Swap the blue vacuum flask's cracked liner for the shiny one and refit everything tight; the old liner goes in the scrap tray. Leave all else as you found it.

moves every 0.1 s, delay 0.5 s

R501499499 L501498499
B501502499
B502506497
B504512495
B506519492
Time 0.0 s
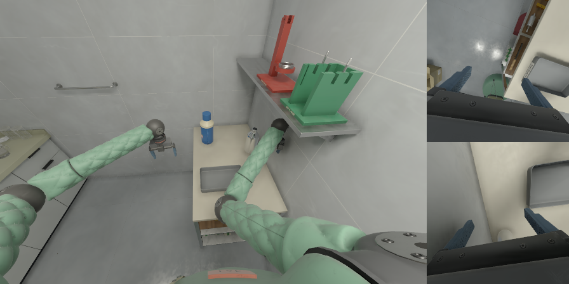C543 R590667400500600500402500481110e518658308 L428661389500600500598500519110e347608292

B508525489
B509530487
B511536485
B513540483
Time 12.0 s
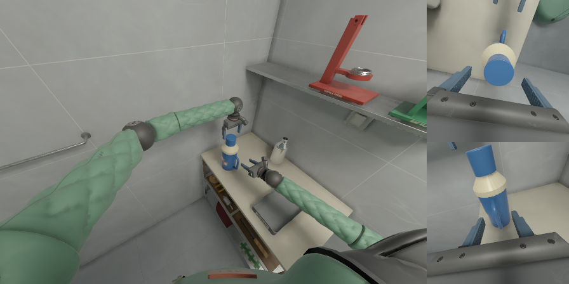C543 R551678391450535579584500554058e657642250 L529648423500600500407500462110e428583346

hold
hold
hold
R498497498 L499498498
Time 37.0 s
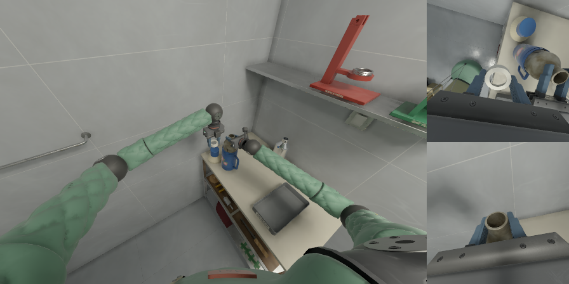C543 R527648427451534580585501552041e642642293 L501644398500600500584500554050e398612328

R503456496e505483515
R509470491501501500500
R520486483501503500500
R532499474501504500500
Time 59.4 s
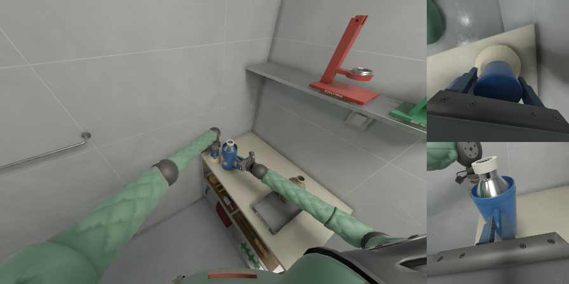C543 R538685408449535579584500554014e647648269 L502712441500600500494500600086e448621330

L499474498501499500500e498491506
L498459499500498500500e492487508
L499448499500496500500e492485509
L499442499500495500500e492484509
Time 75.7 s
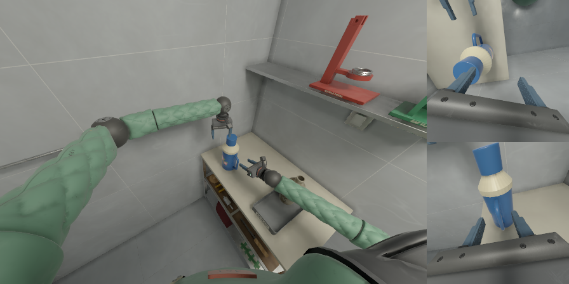C543 R549677392449536579584500554058e659640253 L512642412500600499401500483092e406578343

hold
hold
hold
hold
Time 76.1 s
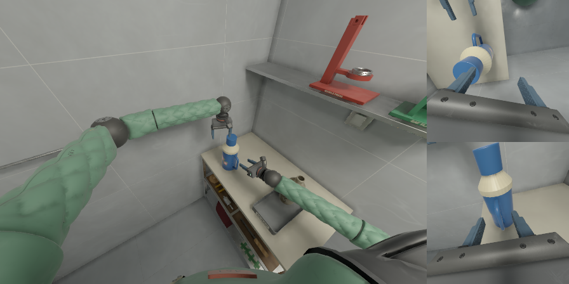C543 R549677392450536579584500554058e659640253 L512642412500600499401500483092e406578343

hold
hold
hold
hold
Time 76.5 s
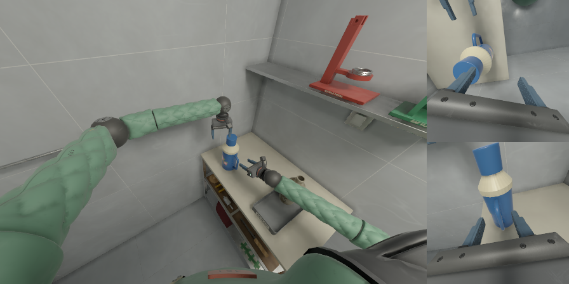C543 R549677392449536579584500554058e659640253 L512642412500600499401500483092e406578343

done
